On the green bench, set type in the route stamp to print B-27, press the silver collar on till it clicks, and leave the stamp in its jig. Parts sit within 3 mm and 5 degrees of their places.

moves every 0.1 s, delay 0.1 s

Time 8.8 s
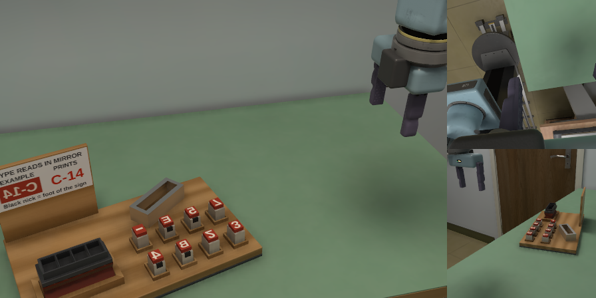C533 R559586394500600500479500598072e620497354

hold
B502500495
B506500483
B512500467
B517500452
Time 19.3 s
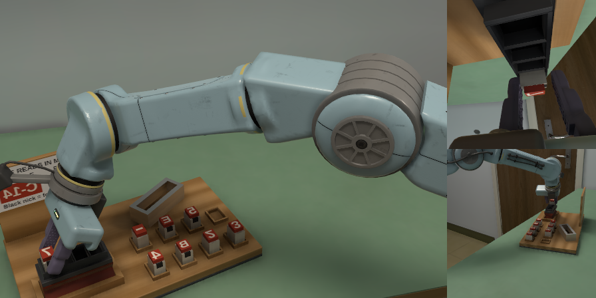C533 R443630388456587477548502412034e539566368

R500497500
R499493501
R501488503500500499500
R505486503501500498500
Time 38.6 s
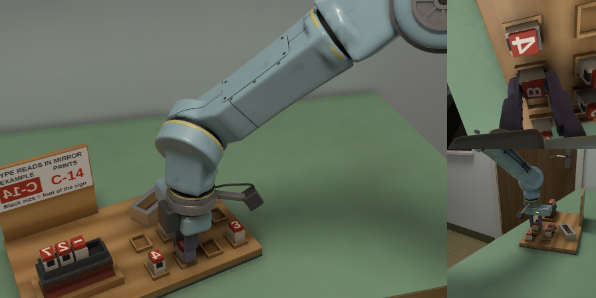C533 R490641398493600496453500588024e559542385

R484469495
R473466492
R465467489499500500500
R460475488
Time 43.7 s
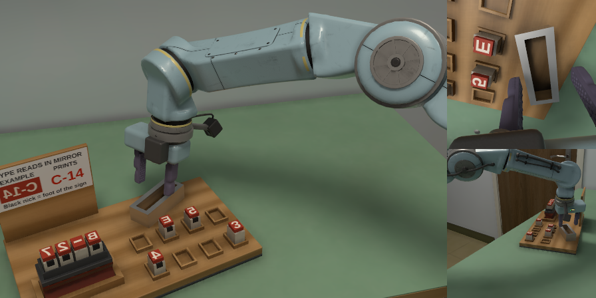C533 R481635428489598485417499556050e556566398

R501508499500500499500
R501512500
R500515500
R500515500
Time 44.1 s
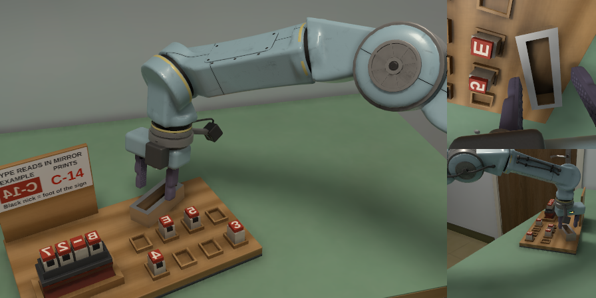C533 R481639428490598486417500556050e556568398

R500513500
R499509500
R499506501500500500478
R498503501
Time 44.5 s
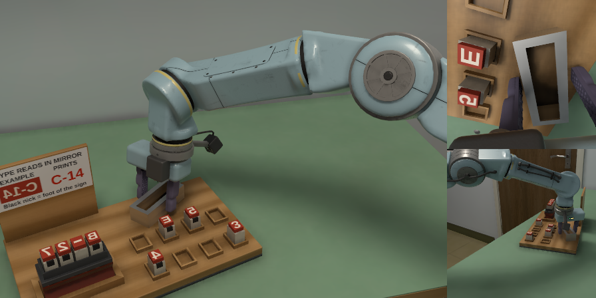C533 R481644428490598485417500556050e555571398

R498501501
hold
hold
hold
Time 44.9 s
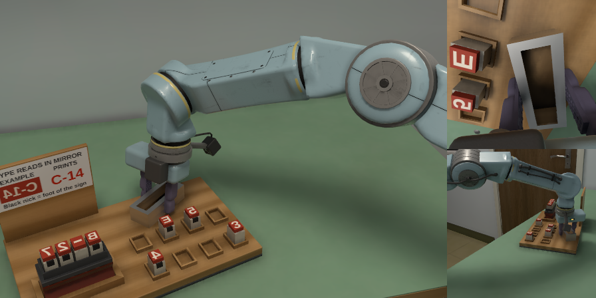C533 R480644428490598485417500556038e554572398

hold
R498494497500501500500
R496487493500503500500
R491476483501505500500
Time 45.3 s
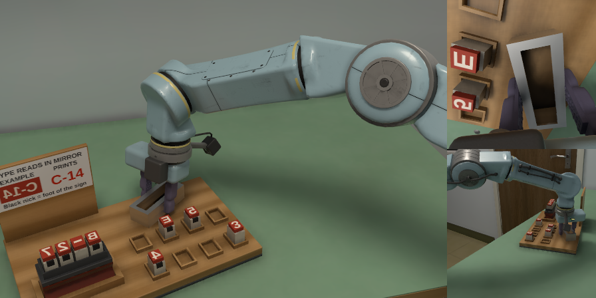C533 R480644428490598485417500556038e554572398

R485469473501508500500e496478487
R479464464500511500500e493478481
R477465461499512500500
R475467458500512500500
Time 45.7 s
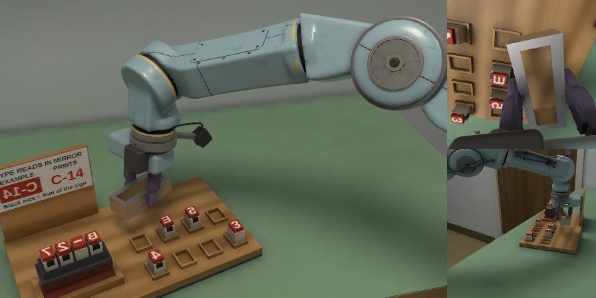C533 R474631417488599487425500566038e553563392

R475473458500513500500
R476487459500513500500
R476498459499513500500
R478506462499511500500
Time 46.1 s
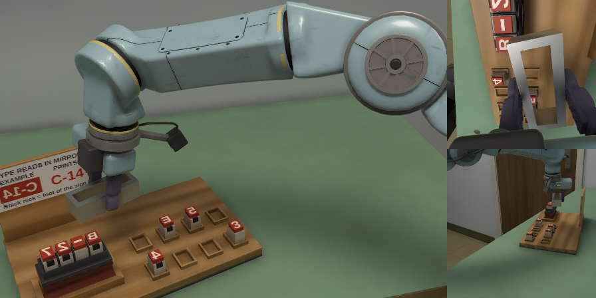C533 R461620396486598490441500581038e545559377

R482509469500510500500
R488507481500506500500
R493504490500503500500
R498502497
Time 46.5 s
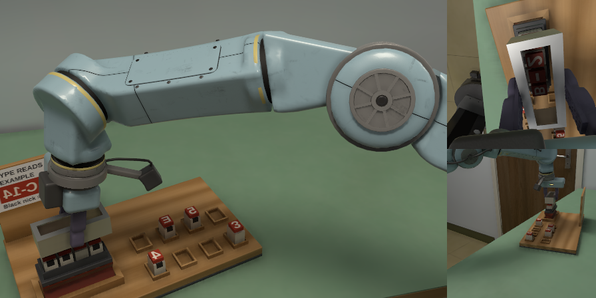C533 R454623385485598491451500587038e541562370

R500500499
hold
hold
R500502501
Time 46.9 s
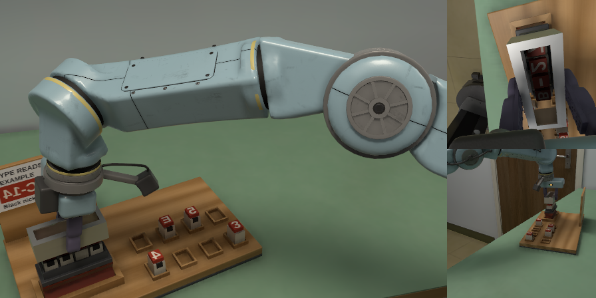C533 R454623384485598491452500588038e540563370

R500505501
R499510501
R500513500
R500513500
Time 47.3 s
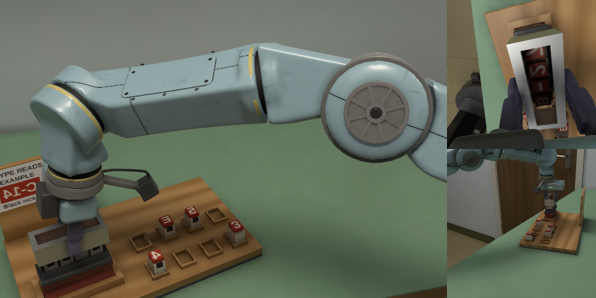C533 R454627385485598491452500588038e540565370

R500510500
R500508500
R500508500
R500507500
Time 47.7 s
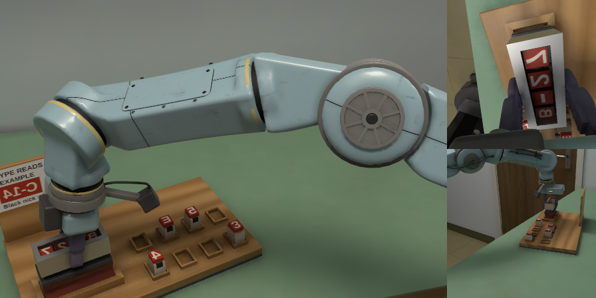C533 R454631385485598491452500588038e540566371

R500506500
R500505500
R500507500
R500510499
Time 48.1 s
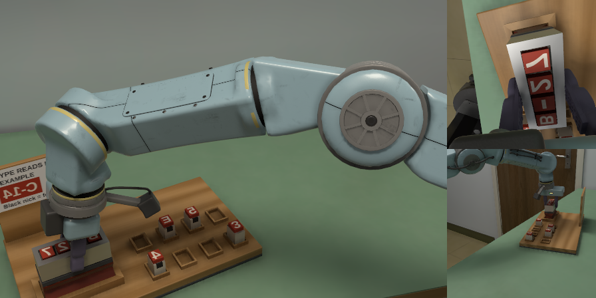C533 R454633385484598492452499588038e539567371

R500511499
R500511500
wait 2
R500506500
R500502500500500500510
R500501500500500500509
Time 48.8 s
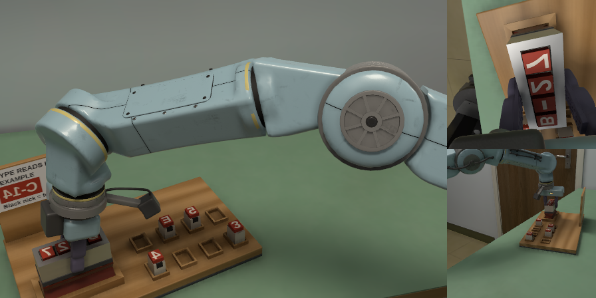C533 R454633385484598492452500588038e540566371

hold
R500499500
R500498500
R500493499
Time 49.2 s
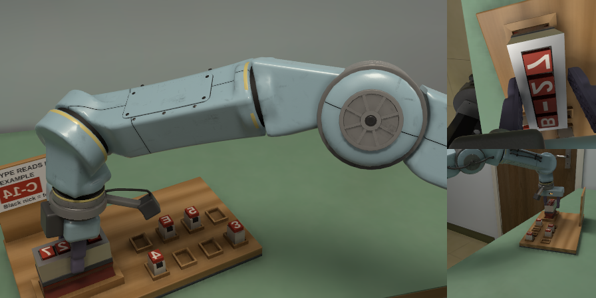C533 R454633385484598492452500588047e540566371

R501487498500500500525
R503478498
R506470498
R513465497
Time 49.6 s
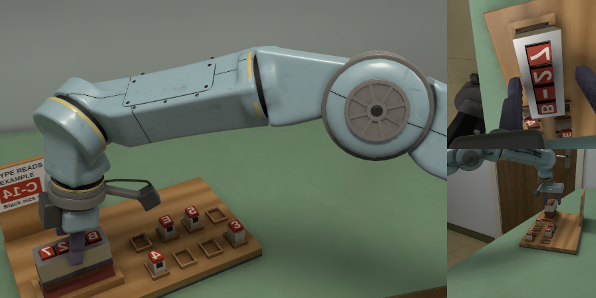C533 R454626384484598492452500588067e542560370

R520466495
R522472494
R521481494500500500500
R515492495
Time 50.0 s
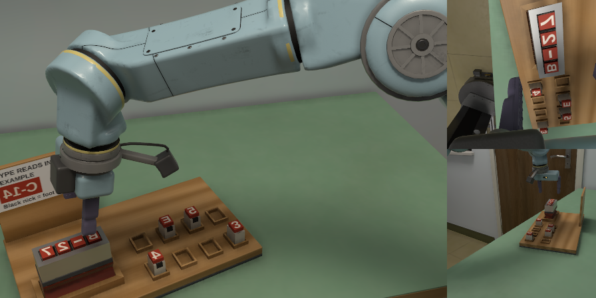C533 R463612382484598492452499588072e550543371

R508498498e508491505
R503501499
hold
hold
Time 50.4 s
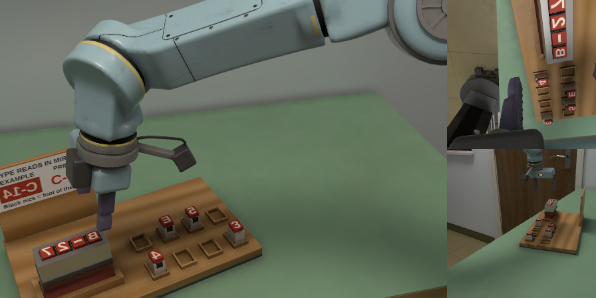C533 R466611381484598492452499588072e552540372

hold
hold
hold
hold
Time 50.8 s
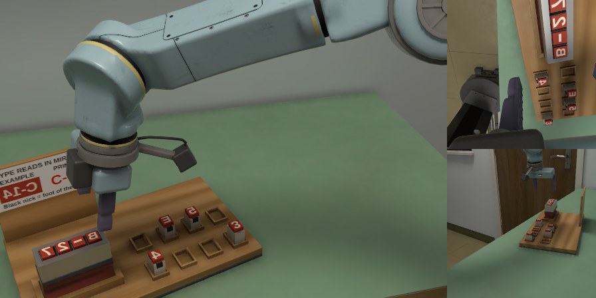C533 R466611381484598492452499588072e552540372

hold
hold
hold
hold
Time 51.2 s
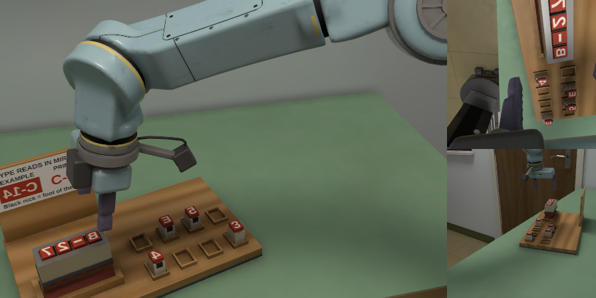C533 R466611381484598492452499588072e552540372

done
